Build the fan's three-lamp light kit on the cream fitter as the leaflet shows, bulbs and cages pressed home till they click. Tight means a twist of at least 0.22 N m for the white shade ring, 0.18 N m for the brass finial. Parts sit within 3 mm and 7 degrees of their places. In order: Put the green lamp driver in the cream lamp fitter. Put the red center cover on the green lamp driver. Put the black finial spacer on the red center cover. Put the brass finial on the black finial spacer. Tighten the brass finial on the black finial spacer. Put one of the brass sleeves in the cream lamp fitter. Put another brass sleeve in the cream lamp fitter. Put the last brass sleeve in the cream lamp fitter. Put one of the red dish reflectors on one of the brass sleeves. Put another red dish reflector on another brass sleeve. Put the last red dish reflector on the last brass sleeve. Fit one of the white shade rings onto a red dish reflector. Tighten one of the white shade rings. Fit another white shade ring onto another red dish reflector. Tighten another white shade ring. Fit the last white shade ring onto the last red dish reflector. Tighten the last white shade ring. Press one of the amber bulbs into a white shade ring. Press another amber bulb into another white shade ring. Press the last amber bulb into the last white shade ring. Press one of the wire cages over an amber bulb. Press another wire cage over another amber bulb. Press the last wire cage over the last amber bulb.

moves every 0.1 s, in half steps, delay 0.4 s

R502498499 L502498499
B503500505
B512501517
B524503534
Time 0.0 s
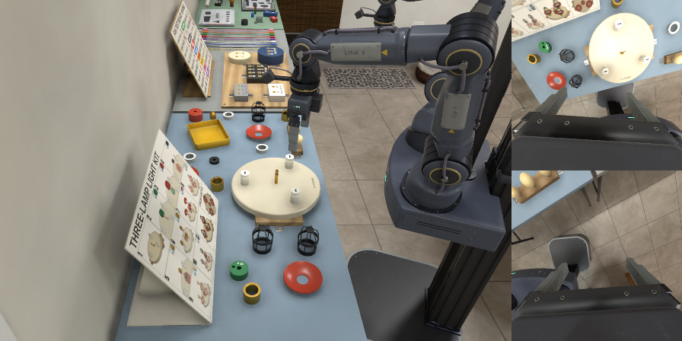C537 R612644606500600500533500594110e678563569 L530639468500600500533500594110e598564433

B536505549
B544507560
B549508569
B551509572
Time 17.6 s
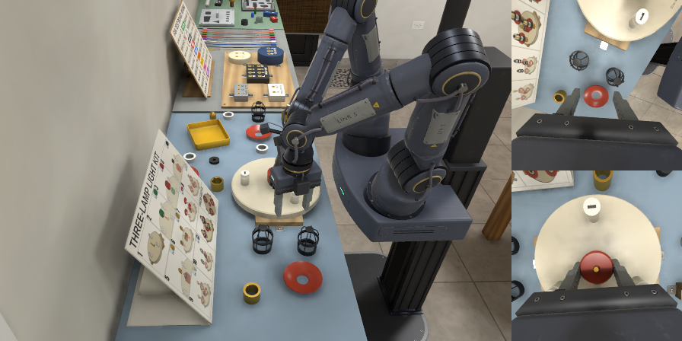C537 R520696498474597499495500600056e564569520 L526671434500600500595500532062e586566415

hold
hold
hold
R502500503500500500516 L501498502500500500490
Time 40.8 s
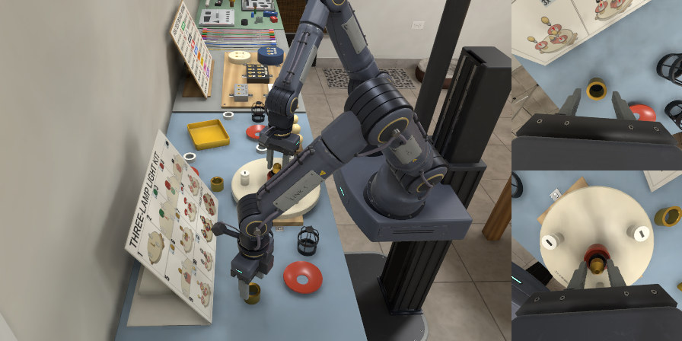C537 R521688498500600500408500539037e550571542 L502701400500600500552500585058e555584406

R502500503500388500500
R502500503500388500500
R501500502500388500500
R501498502500390500500
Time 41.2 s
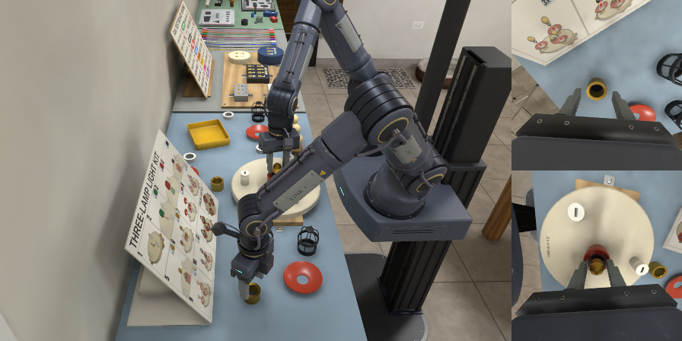C537 R521688497500600501408500461037e545574548 L502701400500600500552500585058e555584406

R503498501500388500500
R503500501500388500500
R501500502499390498500
R501498502499412498500
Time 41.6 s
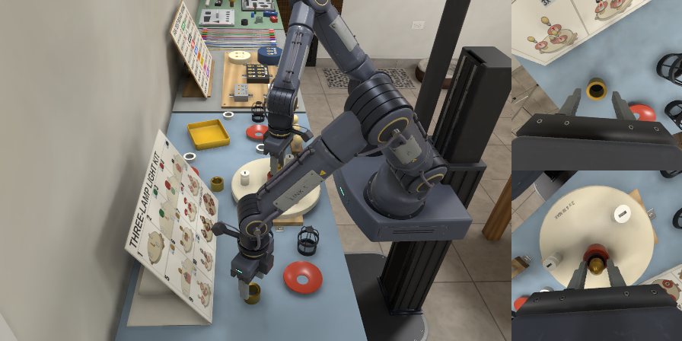C537 R521688498500600501454501411037e540578553 L502701400500600500552500585058e555584406

R501498502498456501500
hold
R501500502500500500500
hold
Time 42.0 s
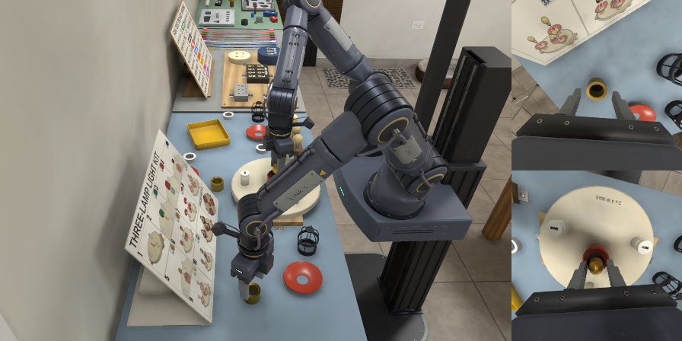C537 R520688498500600500541500409037e536583558 L502701400500600500552500585058e555584406

hold
R502498503500500500476
hold
R503498501
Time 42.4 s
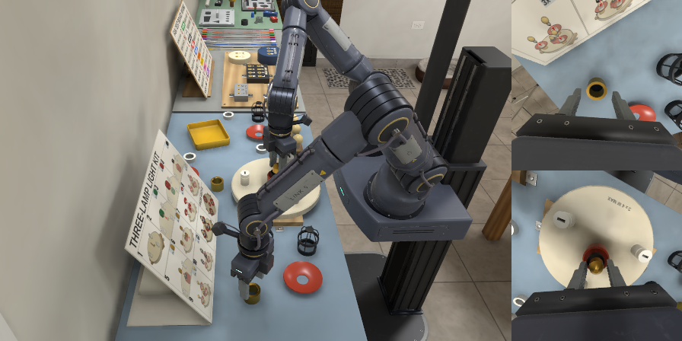C537 R521688498500600500550500414037e535584560 L502701400500600500552500585058e555584406

hold
hold
hold
R503500501500524500500
R503500501500566500500
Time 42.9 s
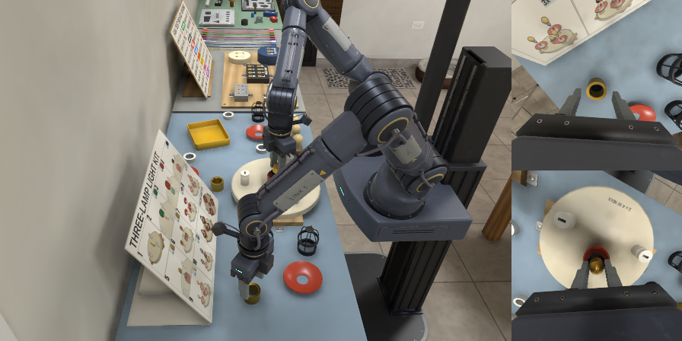C537 R521688498500600500550500414025e535584560 L502701400500600500552500585058e555584406

R503500501500598500500
R503500501500606500500
R503500501500606500500
R503500501500608500500
